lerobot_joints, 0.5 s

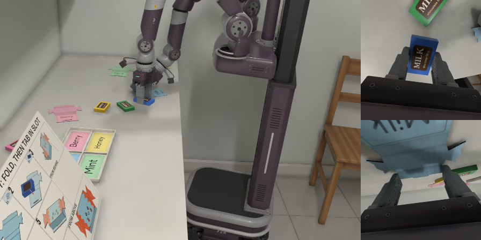R joints -40 49 39 83 0 -36 1, 454 147 27, 54 46 -71, -64 77 1, 79. L joints 19 32 32 105 1 12 147, 373 298 65, 0 -1 -100, -22 -98 1, 43. Torso joints 708. Base. Camera -63 1649 712, 18 -87 -46, -97 -24 7
{"right_j1.pos": -40.5, "right_j2.pos": 49.0, "right_j3.pos": 38.5, "right_j4.pos": 83.1, "right_j5.pos": 0.1, "right_j6.pos": -35.8, "right_j7.pos": 0.7, "right_grip.pos": 84, "left_j1.pos": 19.3, "left_j2.pos": 31.5, "left_j3.pos": 31.7, "left_j4.pos": 104.8, "left_j5.pos": 1.0, "left_j6.pos": 12.1, "left_j7.pos": 147.1, "left_grip.pos": 46, "t1.pos": 707.9, "forward.pos": 0.0, "left.pos": 0.0, "turn_left.pos": 0.0}

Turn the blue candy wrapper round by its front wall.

{"right_j1.pos": -40.5, "right_j2.pos": 51.6, "right_j3.pos": 41.1, "right_j4.pos": 81.5, "right_j5.pos": 0.4, "right_j6.pos": -45.5, "right_j7.pos": 0.3, "right_grip.pos": 97, "left_j1.pos": 19.3, "left_j2.pos": 31.5, "left_j3.pos": 31.7, "left_j4.pos": 104.8, "left_j5.pos": 1.0, "left_j6.pos": 12.1, "left_j7.pos": 147.1, "left_grip.pos": 43, "t1.pos": 707.9, "forward.pos": 0.0, "left.pos": 0.0, "turn_left.pos": 0.0}
